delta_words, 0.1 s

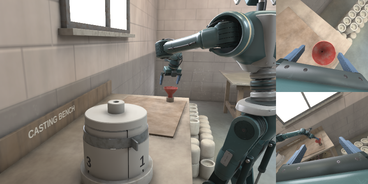R 698 49 1478, -92 22 33, 37 20 91, 110. L 215 287 1487, -11 90 43, 97 0 25, 110. Base. Camera 434, 0 23 97, 100 -1 0

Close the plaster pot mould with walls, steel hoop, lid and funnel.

R right 0 L right 4 down 6 away 6 cw 1 B500500500
